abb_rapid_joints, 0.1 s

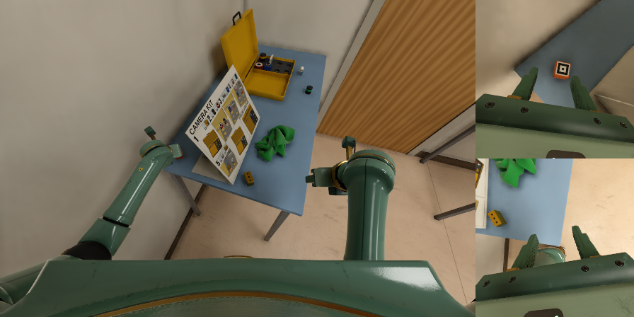R joints -3 2 1 135 50 -131 47, 364 -252 185, 41 0 -91, 1 -100 1, 59. L joints 16 16 -19 90 16 -76 61, 538 278 87, 62 19 -76, 29 -96 -1, 57. Torso joints 431. Base. Head 0 56. Camera 109 0 676, 56 0 -83, 0 -100 0
T_ROB_R: MoveAbsJ [-3.2,1.8,1.3,135.0,50.0,-131.4,47.5], vmax, fine, tool0;
T_ROB_R: g_MoveTo 59.1;
T_ROB_L: MoveAbsJ [15.7,16.3,-19.0,89.8,15.7,-75.6,60.8], vmax, fine, tool0;
T_ROB_L: g_MoveTo 57.3;
Set_torso [430.8];
Set_base [0.0,0.0,0.0];
Set_head [0.0,55.9];

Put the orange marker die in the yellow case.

T_ROB_L: MoveAbsJ [19.1,14.9,-20.3,83.0,13.8,-71.8,60.5], vmax, fine, tool0;
